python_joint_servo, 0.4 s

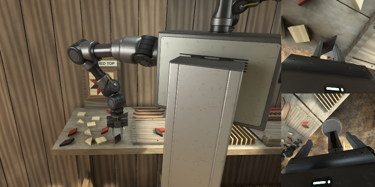R joints 131 0 -88 121 -68 36 -142, 317 13 453, 0 0 -100, 0 -100 0, 110. L joints 49 88 -121 129 -24 -37 -35, 137 465 32, 0 0 -100, 63 -78 0, 34. Torso joints 863. Base. Camera -673 -91 654, 83 43 -35, 46 -89 2
right.servo_j([2.287, 0.006, -1.533, 2.105, -1.184, 0.621, -2.473])
right.gripper.move(0.110)
left.servo_j([0.858, 1.534, -2.104, 2.244, -0.417, -0.651, -0.609])
left.gripper.move(0.034)
torso.move(0.863)
base.move(0.000, 0.000, 0.000)

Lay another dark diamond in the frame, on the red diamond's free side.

right.servo_j([2.286, 0.007, -1.535, 2.104, -1.185, 0.621, -2.477])
left.servo_j([0.981, 1.440, -1.989, 2.331, -0.762, -0.680, -0.464])
left.gripper.move(0.024)
